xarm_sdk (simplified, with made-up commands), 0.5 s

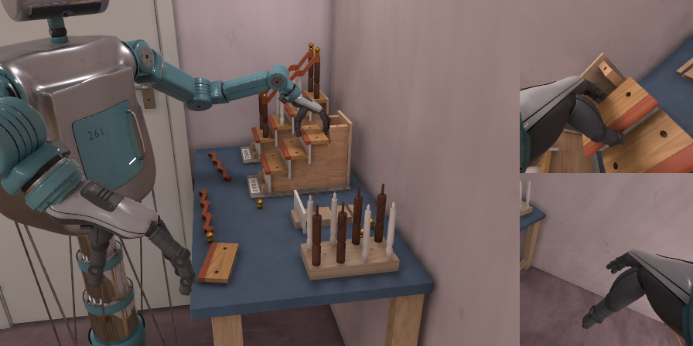R 548 -460 1257, 5 2 -100, 96 26 6, 96, tips 15 -12 123, 21 106 124, 4 106 125. L 453 597 1071, 2 1 -100, -87 -49 -2, 75, tips 15 -2 124, 21 -93 126, 4 -93 125. Base. Camera 863 -806 1597, -36 83 -42, 92 38 -4
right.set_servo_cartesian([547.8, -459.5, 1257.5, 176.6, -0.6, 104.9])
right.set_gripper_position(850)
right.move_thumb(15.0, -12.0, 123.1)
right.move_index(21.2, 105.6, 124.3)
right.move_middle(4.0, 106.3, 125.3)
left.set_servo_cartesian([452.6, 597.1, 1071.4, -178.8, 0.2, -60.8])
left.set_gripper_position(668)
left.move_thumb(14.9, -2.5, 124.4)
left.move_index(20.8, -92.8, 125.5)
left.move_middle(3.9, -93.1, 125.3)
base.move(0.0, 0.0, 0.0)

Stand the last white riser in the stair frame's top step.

right.set_servo_cartesian([547.8, -459.4, 1257.4, 176.6, -0.6, 104.9])
left.set_servo_cartesian([451.8, 596.8, 1088.2, -178.9, 0.2, -60.8])
left.set_gripper_position(674)
left.move_thumb(14.8, -6.0, 124.4)
left.move_index(20.9, -91.3, 125.5)
left.move_middle(3.8, -89.8, 125.3)
base.move(-0.1, 0.2, 0.0)
